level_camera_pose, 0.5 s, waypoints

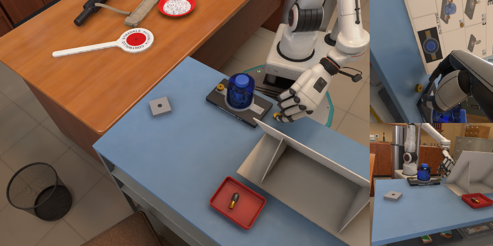R 293 872 638, -55 81 20, -38 -2 -93, 26, tips 21 34 177, 22 99 178, 9 62 105, -14 57 94, -30 56 85. Base. Camera 926, -5 82 56, 100 5 0
R573718410445581520462498407026t500500500i500500500m500500500r500500500l500500500 B500500500

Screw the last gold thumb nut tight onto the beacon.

R573726410445581520462498407013t500507500i500489500
